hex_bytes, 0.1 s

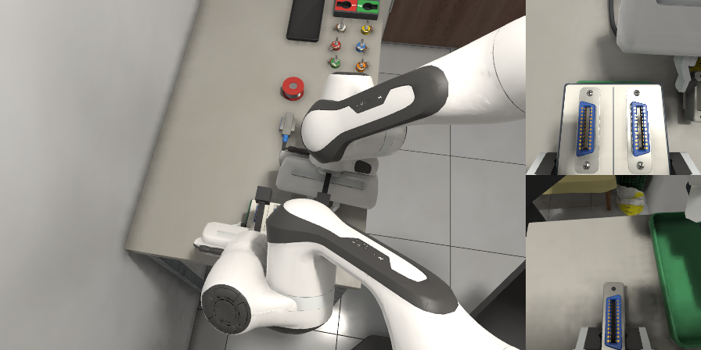R 66 821 276, -17 72 -67, -97 0 26, 17. L -49 773 220, 12 80 59, 98 0 -20, 75. Camera 852, -6 91 40, 100 7 0

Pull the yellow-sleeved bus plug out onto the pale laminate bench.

8007FF8008008008007B0800801800800800800307
